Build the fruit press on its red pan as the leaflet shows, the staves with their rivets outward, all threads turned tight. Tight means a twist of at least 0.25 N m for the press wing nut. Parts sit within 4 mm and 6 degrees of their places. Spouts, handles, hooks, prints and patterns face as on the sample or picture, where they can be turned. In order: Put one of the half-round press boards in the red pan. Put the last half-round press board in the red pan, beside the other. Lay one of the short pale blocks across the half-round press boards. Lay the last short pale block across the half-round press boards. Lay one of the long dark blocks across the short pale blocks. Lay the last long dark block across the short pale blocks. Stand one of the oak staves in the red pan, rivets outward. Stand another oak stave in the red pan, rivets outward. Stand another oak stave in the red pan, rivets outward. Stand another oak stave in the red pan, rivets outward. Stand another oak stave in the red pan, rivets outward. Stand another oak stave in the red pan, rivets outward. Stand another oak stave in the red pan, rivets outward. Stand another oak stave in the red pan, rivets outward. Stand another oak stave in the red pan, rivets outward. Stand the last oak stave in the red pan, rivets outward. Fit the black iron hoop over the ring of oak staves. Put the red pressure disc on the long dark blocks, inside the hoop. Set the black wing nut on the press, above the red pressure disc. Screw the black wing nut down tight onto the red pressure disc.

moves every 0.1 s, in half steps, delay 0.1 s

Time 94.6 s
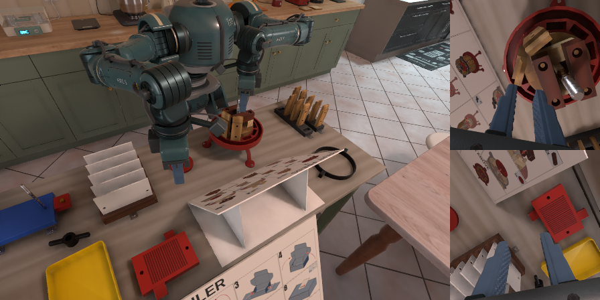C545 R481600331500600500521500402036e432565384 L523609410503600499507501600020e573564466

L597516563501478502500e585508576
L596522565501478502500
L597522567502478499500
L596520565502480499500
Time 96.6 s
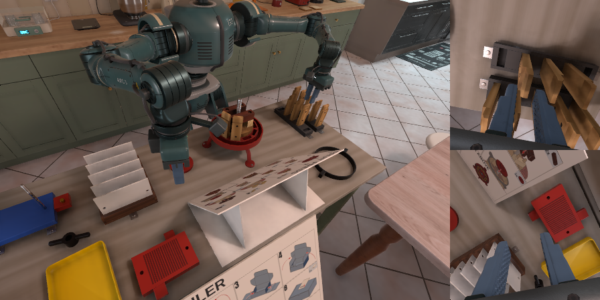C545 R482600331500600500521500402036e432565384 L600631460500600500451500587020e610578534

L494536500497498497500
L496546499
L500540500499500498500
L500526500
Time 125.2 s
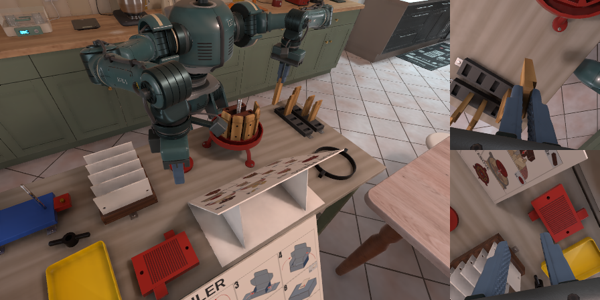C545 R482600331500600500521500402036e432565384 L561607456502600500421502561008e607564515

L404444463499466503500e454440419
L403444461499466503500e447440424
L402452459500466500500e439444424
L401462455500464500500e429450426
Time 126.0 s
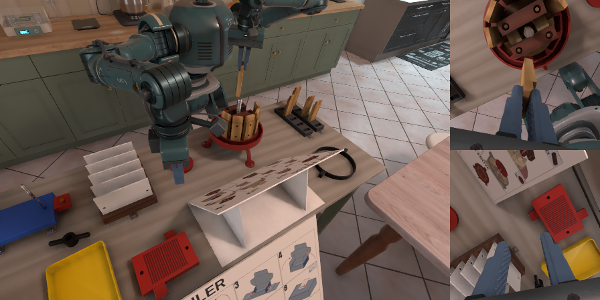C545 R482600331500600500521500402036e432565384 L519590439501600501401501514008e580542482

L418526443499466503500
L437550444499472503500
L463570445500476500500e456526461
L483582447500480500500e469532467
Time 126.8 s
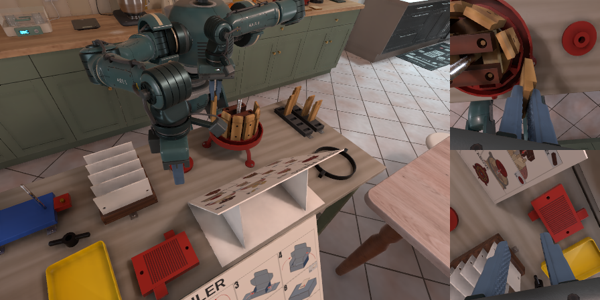C545 R482600331500600500521500402036e432564384 L498609420500600500402500479008e559548464

hold
hold
L512508504
L524518506499502498500
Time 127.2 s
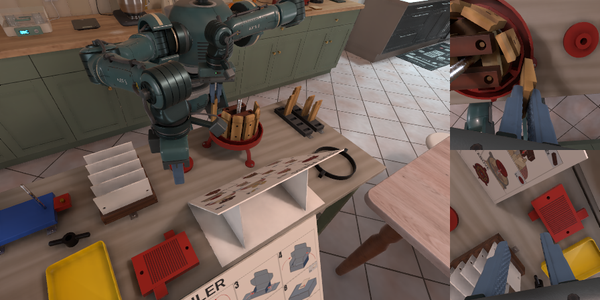C545 R482600331500600500521500402036e432564384 L499611420500600500402500479008e559549464

L524524506
L519524506499500498500
L510524503
L504524501
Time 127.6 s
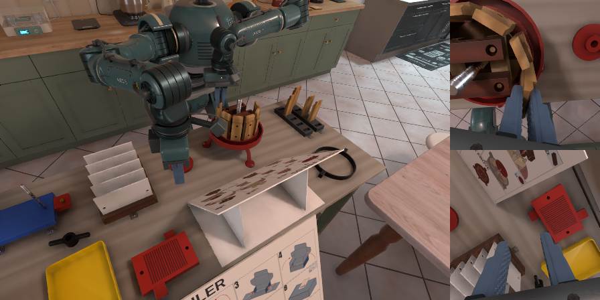C545 R482600331500600500521500402036e432564384 L503616421501600500402501480008e563551465

L502526499
L502530499
L502534499
L502536499
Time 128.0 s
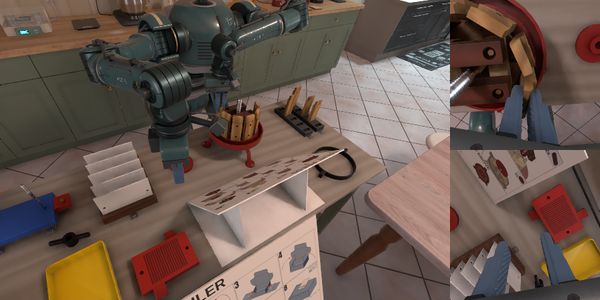C545 R482600331500600500521500402036e432564384 L503620421501600500402501480008e564553464

L502532499e496508495
L504528499
L504530499501500497500
L504528499
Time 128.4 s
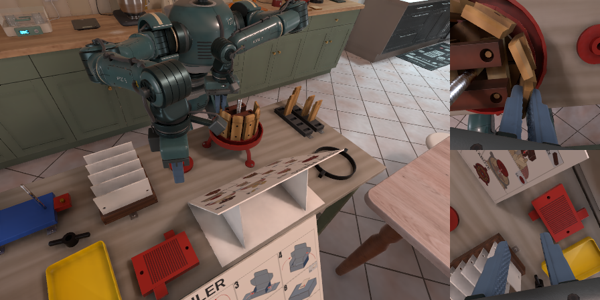C545 R481600331500600499521499402036e432564384 L503622421501600499402500480008e564554464

L504516499
L504504499
L502502499
hold
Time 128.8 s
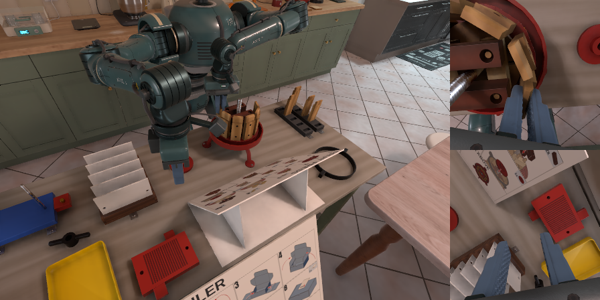C545 R481600331500600500521500402036e432565384 L503622421501600500402501480008e564554464

L503500501
hold
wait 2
L502498499499500498512
hold
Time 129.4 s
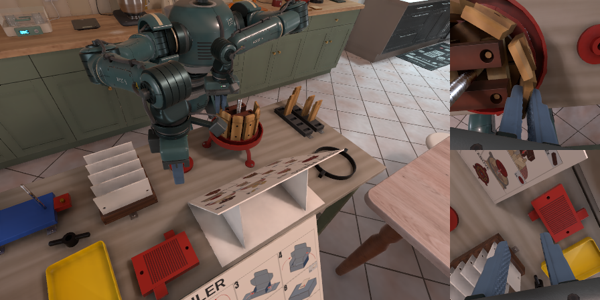C545 R482600331500600500521500402036e432564384 L504622421501600500402501480008e564554464

hold
L500498500502500499500
L500496500
L500480500
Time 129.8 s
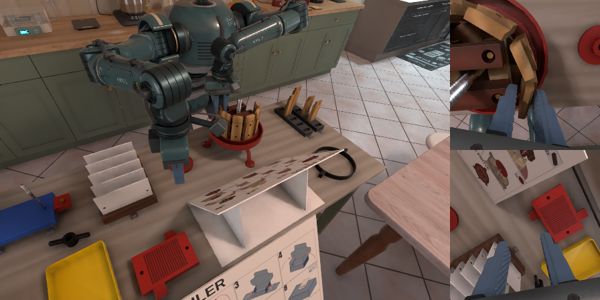C545 R482600331500600500521500402036e432564384 L504622421502600500402501480020e564553464

L501460502
L509436507500504500500
L523428517500510500507e521464529
L548438532500520500500e545468543
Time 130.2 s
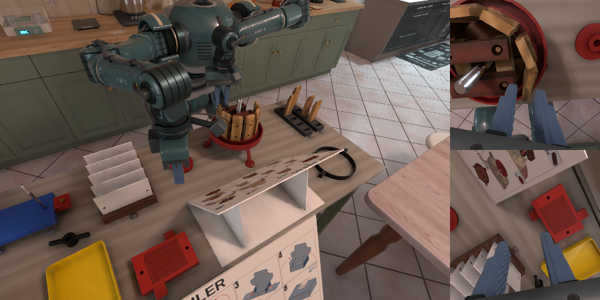C545 R481600331500600500521500402036e432564384 L505612422502600500402502482020e564550466

L568458548500530500500e568484552
L582484557501536502500e581502560
L588504562501538502500
L591520563500538500500
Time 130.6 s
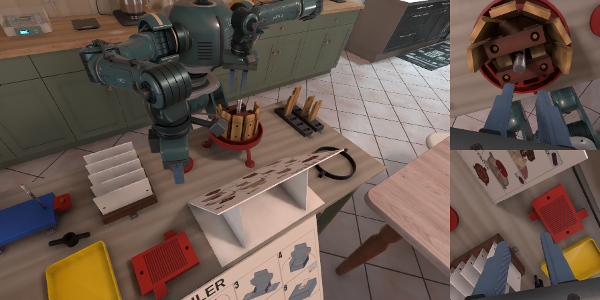C545 R482600331500600500521500402036e432564384 L520605432501600499400501504027e577546476

L590526561500538500500
L588530562502538499500e569530579
L588528562502538499500e560528585
L588528562500538500500
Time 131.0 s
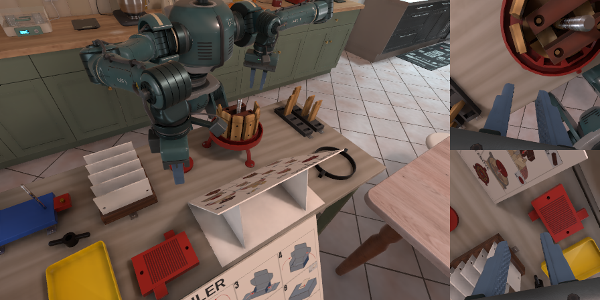C545 R482600331500600500521500402036e432564384 L539610445501600500405501532027e595553492

L589528564500538500500
L589528564500538500500
L588528562500538500500
L590528561502538499500e522534607
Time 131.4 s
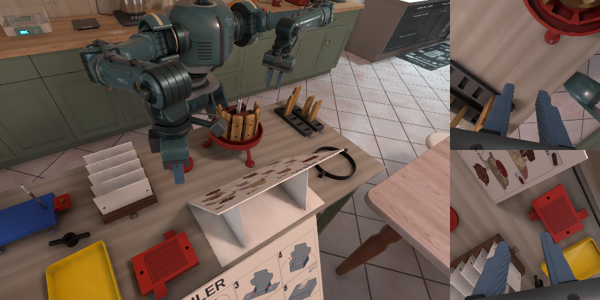C545 R482600331500600500521500402036e432564384 L558616458500600499418500557027e606561513

L588528562501538497500e510528605
L588528562499538498500e501532604
L586528562500538500500e494532602
L577530555500534500500
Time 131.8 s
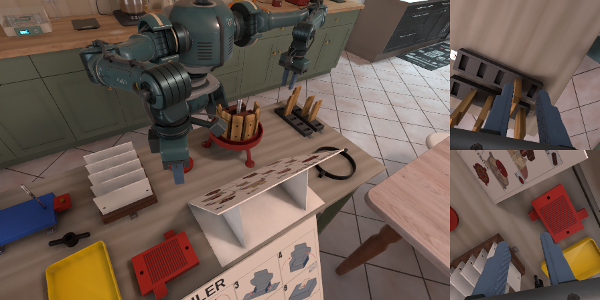C545 R481600331500600500521500402036e432565384 L577622470500600500436500577027e609569536

L562534543500528500500
L539538526500518500500
L517538513
L505526502501502497500
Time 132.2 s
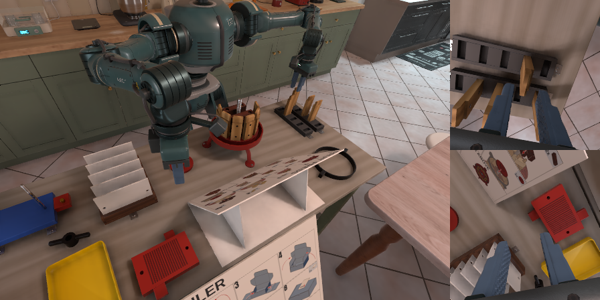C545 R482600331500600500521500402036e432564384 L589629478499600500450500587027e607574551

hold
hold
hold
L498520501499500498500
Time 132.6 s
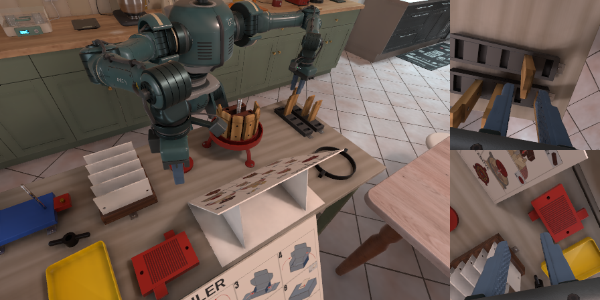C545 R482600331500600500521500402036e432564384 L589631478500600500451500587027e607575551

L496538501499498496500
L498546501
L500540500
L500526500
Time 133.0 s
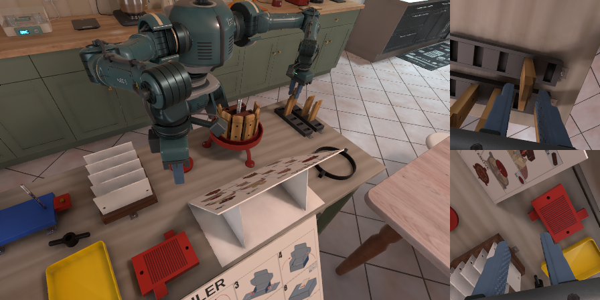C545 R482600331500600500521500402036e432564384 L589639478502600500450501587027e607577551

hold
hold
L500500500500500500473
hold
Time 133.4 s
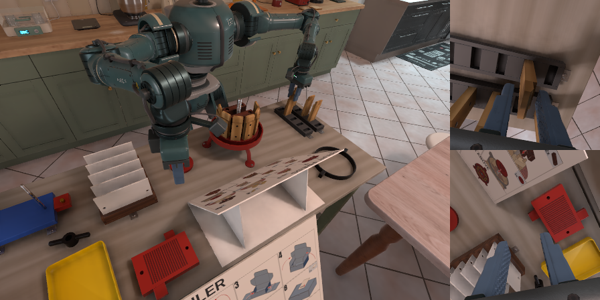C545 R482600331500600500521500402036e432564384 L588641478502600500450501587027e607578551

hold
hold
hold
hold
L500496500
